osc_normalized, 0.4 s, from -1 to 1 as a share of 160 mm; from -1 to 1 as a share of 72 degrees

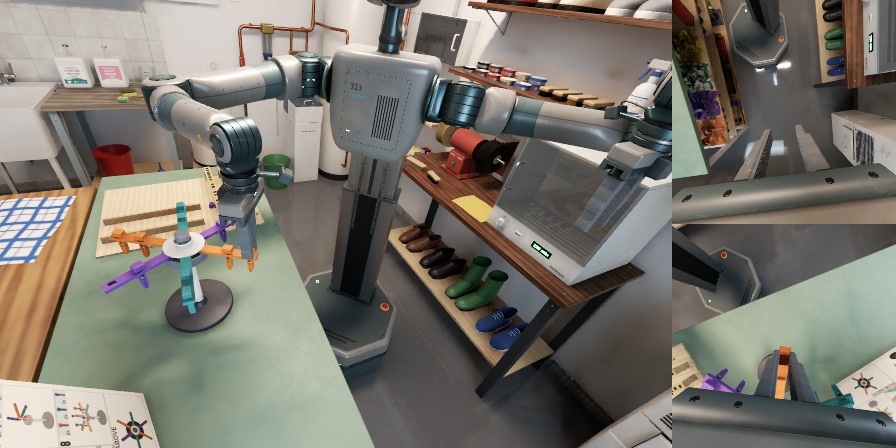R 614 -109 1116, -1 0 -100, 96 27 -1, 17. L 362 553 1272, -1 0 -100, -70 71 1, 44. Base. Camera 1033 217 1595, -76 -24 -60, -37 92 10

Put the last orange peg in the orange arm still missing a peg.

[-0.001, -0.004, 0.000, 0.000, 0.000, 0.000, 0.50, 0.000, 0.000, 0.000, 0.000, 0.000, 0.000, 0.32, 0.000, 0.000, 0.000]
